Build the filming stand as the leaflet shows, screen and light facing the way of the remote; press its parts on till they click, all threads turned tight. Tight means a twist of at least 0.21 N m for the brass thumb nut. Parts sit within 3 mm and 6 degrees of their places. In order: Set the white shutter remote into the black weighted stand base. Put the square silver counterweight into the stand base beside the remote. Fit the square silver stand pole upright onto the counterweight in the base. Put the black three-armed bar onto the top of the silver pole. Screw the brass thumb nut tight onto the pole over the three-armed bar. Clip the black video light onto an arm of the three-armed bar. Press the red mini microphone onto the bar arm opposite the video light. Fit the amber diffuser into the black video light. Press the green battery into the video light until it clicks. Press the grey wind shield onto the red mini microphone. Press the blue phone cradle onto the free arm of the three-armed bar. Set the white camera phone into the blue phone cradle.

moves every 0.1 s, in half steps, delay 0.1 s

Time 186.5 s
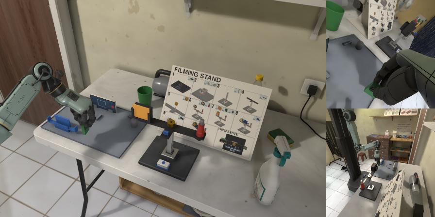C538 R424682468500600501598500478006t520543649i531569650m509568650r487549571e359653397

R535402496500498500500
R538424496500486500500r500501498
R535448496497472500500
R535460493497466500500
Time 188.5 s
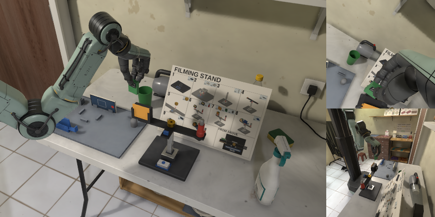C538 R480629460500600500552500585006t520543649i531569650m509568650r487551568e413631408

R544526493501484499500
R531542494501492499500
R513550499
R503534500
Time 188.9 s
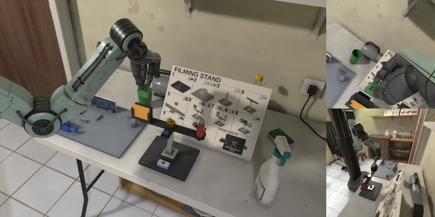C538 R488635458499600500542500591006t520543649i531569650m509568650r487551568e415631406

R500512500
hold
hold
R499508499503500497500
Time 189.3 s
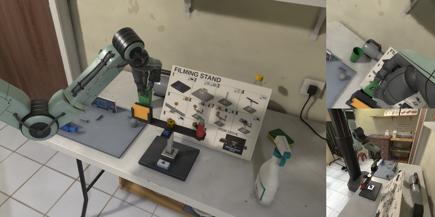C538 R488639458500600501542500591006t520543649i531569650m509568650r487551568e414632406

R499518499506498494500
R499524499
R499524499
R500528500
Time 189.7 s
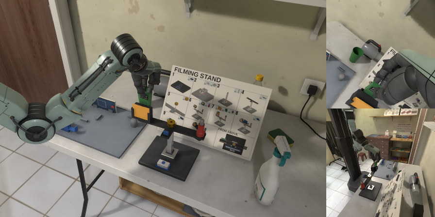C538 R488642458502600503541496591006t520543649i531569650m509568650r487551568e410634404

R500528500
R500524500
R499520499
R499514499
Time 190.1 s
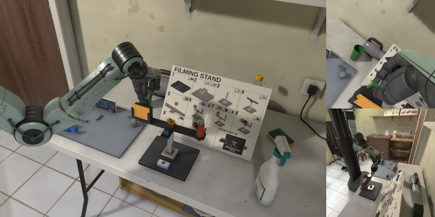C538 R488648458502600503541496591006t520543649i531569650m509568650r487551568e408636403

hold
hold
hold
R499502499t500514495i499494497m499492496
